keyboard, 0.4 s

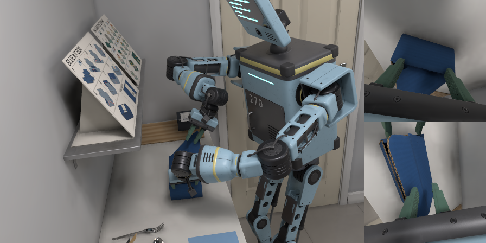R -36 677 1242, -55 83 -3, -83 -55 -5, 27. L -79 805 1117, -4 82 58, -99 2 -10, 80. Base. Camera 1759, -5 43 90, 99 11 0

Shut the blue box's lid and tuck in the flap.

R> d19 f52 w1 z33
